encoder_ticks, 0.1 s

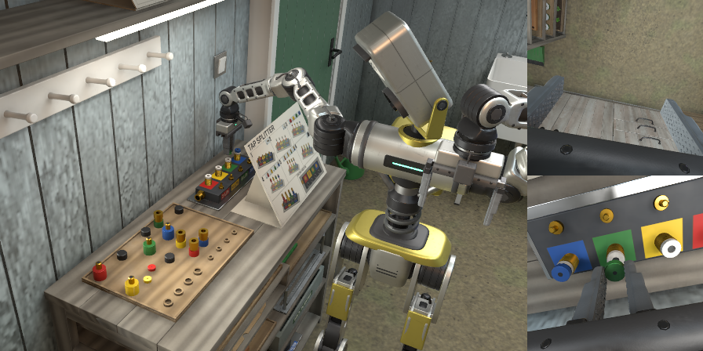R joints 80 143 -121 57 119 -65 -5, -216 -677 936, 0 0 -100, 100 0 0, 22. L joints 152 27 -121 88 -38 97 -131, 381 135 1311, 0 0 -100, 0 100 0, 110. Torso joints 477. Base. Camera 1304 151 1857, -79 -35 -51, -44 90 6
2961,3675,670,2696,3402,1311,1989,22,3781,2356,672,3054,1619,3155,560,110,477,0,0,2048

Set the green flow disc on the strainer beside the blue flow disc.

2966,3674,667,2694,3401,1313,1989,18,3781,2356,672,3054,1619,3155,560,110,477,0,0,2048
